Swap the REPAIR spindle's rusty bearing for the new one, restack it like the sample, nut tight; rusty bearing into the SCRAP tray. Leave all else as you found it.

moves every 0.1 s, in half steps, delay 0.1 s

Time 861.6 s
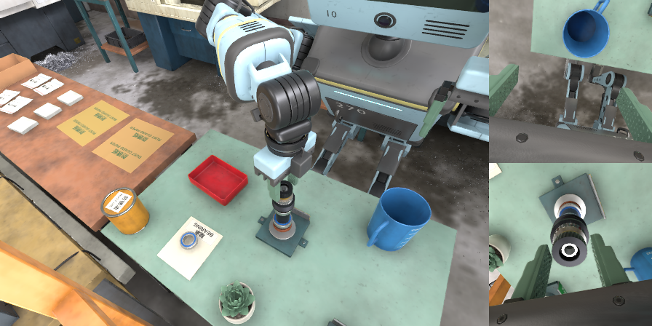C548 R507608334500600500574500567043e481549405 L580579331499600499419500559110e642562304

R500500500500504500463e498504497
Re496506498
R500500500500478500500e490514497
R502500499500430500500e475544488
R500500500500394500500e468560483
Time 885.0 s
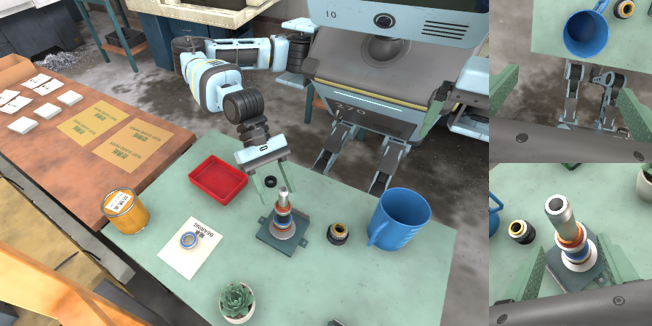C548 R506621336531570435410500457057e449583439 L580579331499600499419500559110e642562304

R512512475
R506506488
R502502496
hold
R500500500500500500488
hold
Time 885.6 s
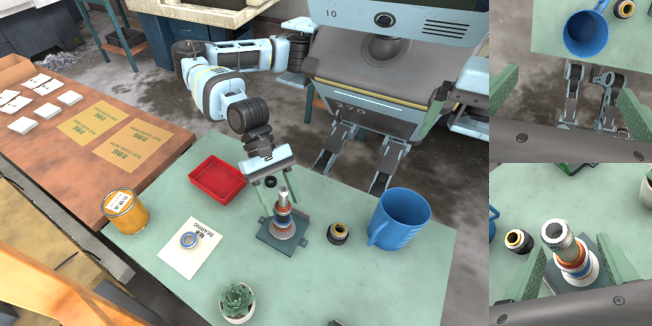C548 R508623332531570435410500457057e450584432 L580579331499600499419500559110e642562304

hold
hold
R500500500500500500460
R500500500500500500460
R497500500500500500490
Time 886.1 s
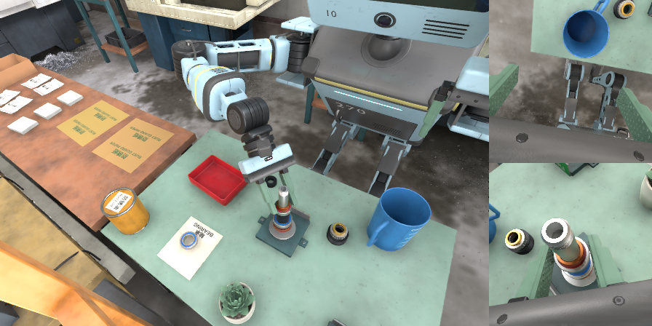C548 R508623332531570435410500457038e450584432 L580579331499600499419500559110e642562304

R500500500500500500490
R500500500500500500490
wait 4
R498492501497500500500
R500484503
R500484503
R500484503
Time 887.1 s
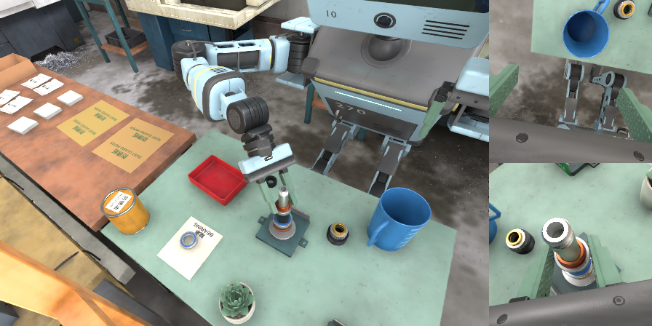C548 R508622332531570435410500457038e450584433 L580579330499600499419500559110e643562304

hold
hold
R500486503
R500482503
R500478503
R498478501
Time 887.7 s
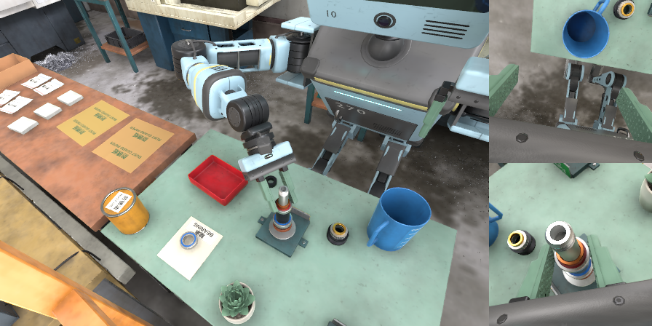C548 R508621332531570435410500457038e450583433 L580579330499600499419500559110e642562304

R498474501
R500464503
R500452503
R500442503
R500428503e508464501
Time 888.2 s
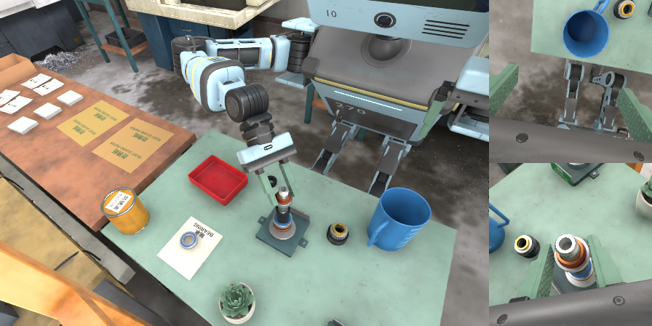C548 R508613332531569435410500457038e451580433 L580579330499600499419500559110e643562304

R498422501e510460500
R492430496
R484454487
R468482476
R455500468
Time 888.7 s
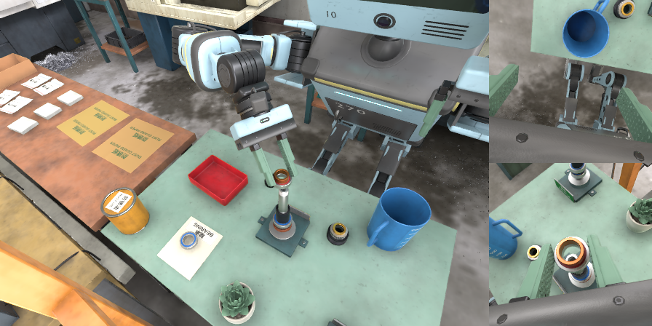C548 R506596331531569435410500457038e453573433 L580579331499600499419500559110e642562304

R453522467
R456542470
R463566472
R467582477e495532493
R469590480e495536496
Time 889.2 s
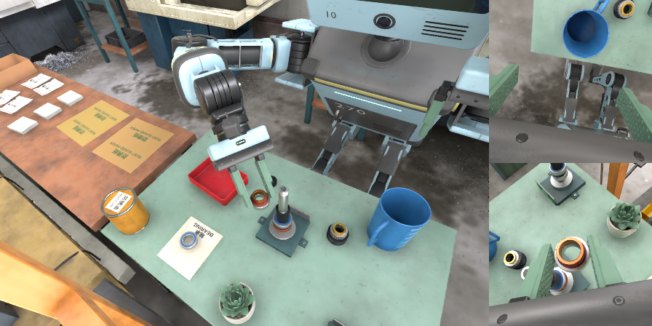C548 R495604323531569435410500457038e452580429 L580579331499600499419500559110e642562304

R469590480500502500500
R469594478
R471592479
R469590480
R472584481
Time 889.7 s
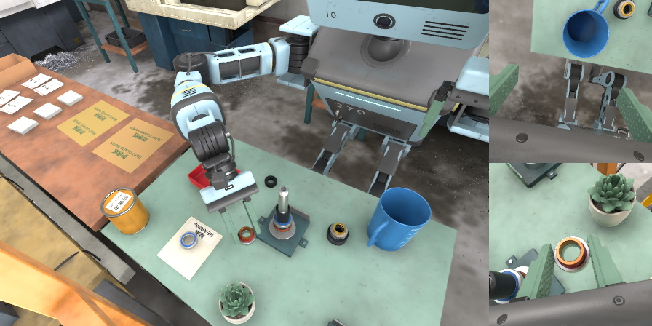C548 R486629317531569435410500457038e451592427 L580579330499600499419500559110e642562304

R480574485
R489562491
R493546497e502516496
R498532501
R500518500
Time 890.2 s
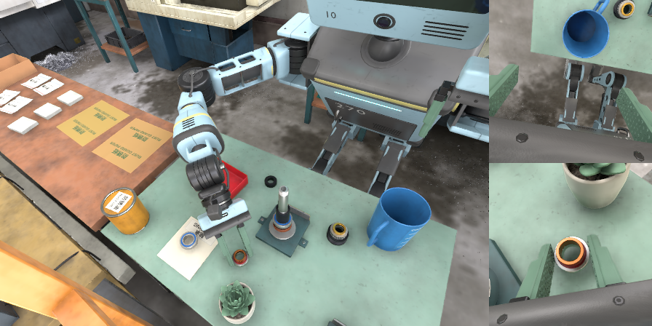C548 R481648314531569435410500457038e452601425 L580579331499600499419500559110e642562304

R500514500
R500508500
hold
hold
R501502502501500502510
